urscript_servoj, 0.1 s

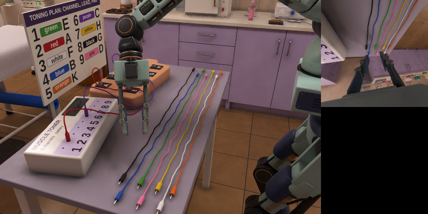R joints -19 55 16 75 28 57 71, 477 426 128, -31 50 -80, -86 -51 1, 40. Torso joints 387. Base. Camera 133 965 549, 38 -78 -49, -90 -44 -1
servoj([-0.3231, 0.9628, 0.2814, 1.3011, 0.4863, 1.0003, 1.2418])
rq_move(182)
set_torso([0.387])
set_base([0.000, 0.000, 0.0000])

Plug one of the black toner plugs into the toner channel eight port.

servoj([-0.2321, 0.9954, 0.3474, 1.4017, 0.6103, 0.8629, 1.1764])
